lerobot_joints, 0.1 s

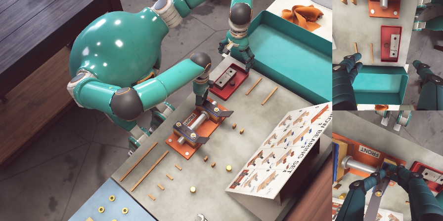R joints 151 39 -99 104 -57 70 154, 398 50 102, -1 1 -100, -39 92 2, 6, tips 0 -13 145, 12 9 147, -12 12 146. L joints 138 87 -83 117 -62 97 -121, 421 236 175, -1 0 -100, -100 4 1, 115, tips 0 66 145, 12 -65 147, -12 -65 147. Torso joints 367. Base. Camera 816 -483 1209, -39 32 -86, 76 64 -11
{"right_j1.pos": 150.8, "right_j2.pos": 38.5, "right_j3.pos": -99.2, "right_j4.pos": 104.0, "right_j5.pos": -57.5, "right_j6.pos": 70.5, "right_j7.pos": 154.0, "right_grip.pos": 5, "right_thumb_x.pos": 0.0, "right_thumb_y.pos": -12.7, "right_thumb_z.pos": 145.3, "right_index_x.pos": 11.5, "right_index_y.pos": 9.1, "right_index_z.pos": 146.7, "right_middle_x.pos": -11.5, "right_middle_y.pos": 11.6, "right_middle_z.pos": 146.3, "left_j1.pos": 138.2, "left_j2.pos": 87.0, "left_j3.pos": -82.8, "left_j4.pos": 117.0, "left_j5.pos": -62.2, "left_j6.pos": 97.4, "left_j7.pos": -121.1, "left_grip.pos": 91, "left_thumb_x.pos": 0.0, "left_thumb_y.pos": 66.4, "left_thumb_z.pos": 145.2, "left_index_x.pos": 11.5, "left_index_y.pos": -65.4, "left_index_z.pos": 146.5, "left_middle_x.pos": -11.5, "left_middle_y.pos": -65.4, "left_middle_z.pos": 146.8, "t1.pos": 367.0, "forward.pos": 0.0, "left.pos": 0.0, "turn_left.pos": 0.0}

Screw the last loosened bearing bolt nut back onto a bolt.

{"right_j1.pos": 150.9, "right_j2.pos": 38.4, "right_j3.pos": -98.9, "right_j4.pos": 103.6, "right_j5.pos": -57.3, "right_j6.pos": 70.8, "right_j7.pos": 153.5, "right_grip.pos": 0, "right_thumb_x.pos": 0.0, "right_thumb_y.pos": -7.2, "right_thumb_z.pos": 143.3, "right_index_x.pos": 11.5, "right_index_y.pos": 5.1, "right_index_z.pos": 145.2, "right_middle_x.pos": -11.5, "right_middle_y.pos": 7.6, "right_middle_z.pos": 144.8, "left_j1.pos": 138.2, "left_j2.pos": 87.0, "left_j3.pos": -82.8, "left_j4.pos": 117.0, "left_j5.pos": -62.2, "left_j6.pos": 97.4, "left_j7.pos": -121.2, "left_grip.pos": 91, "left_thumb_x.pos": 0.0, "left_thumb_y.pos": 66.8, "left_thumb_z.pos": 145.2, "left_index_x.pos": 11.5, "left_index_y.pos": -65.8, "left_index_z.pos": 146.4, "left_middle_x.pos": -11.5, "left_middle_y.pos": -65.8, "left_middle_z.pos": 146.7, "t1.pos": 367.0, "forward.pos": 0.0, "left.pos": 0.0, "turn_left.pos": 0.0}
